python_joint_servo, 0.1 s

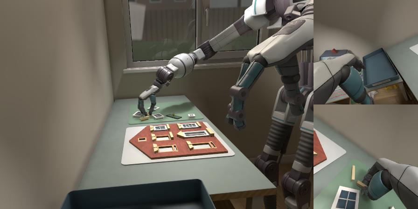R joints 38 58 -53 93 31 -50 54, 669 -425 31, 0 -1 -100, 98 -18 0, 6, tips 22 46 153, 30 72 155, 6 72 154. L joints 32 58 -15 103 52 -73 19, 674 483 293, 1 0 -100, -100 0 -1, 119, tips 21 13 152, 30 -130 154, 6 -130 154. Torso joints 570. Base. Camera 977 781 418, -28 -92 -26, -95 30 -5
right.servo_j([0.660, 1.013, -0.929, 1.627, 0.543, -0.874, 0.935])
right.gripper.move(0.006)
right.move_thumb(0.022, 0.046, 0.153)
right.move_index(0.030, 0.072, 0.155)
right.move_middle(0.006, 0.072, 0.154)
left.servo_j([0.562, 1.019, -0.256, 1.791, 0.904, -1.278, 0.336])
left.gripper.move(0.119)
left.move_thumb(0.021, 0.013, 0.152)
left.move_index(0.030, -0.130, 0.154)
left.move_middle(0.006, -0.130, 0.154)
torso.move(0.570)
base.move(0.000, 0.000, 0.000)

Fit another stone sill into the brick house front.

right.servo_j([0.660, 1.012, -0.929, 1.626, 0.543, -0.873, 0.935])
right.gripper.move(0.000)
right.move_thumb(0.023, 0.063, 0.147)
right.move_index(0.029, 0.060, 0.151)
right.move_middle(0.006, 0.067, 0.152)
left.servo_j([0.563, 1.019, -0.256, 1.791, 0.904, -1.279, 0.336])
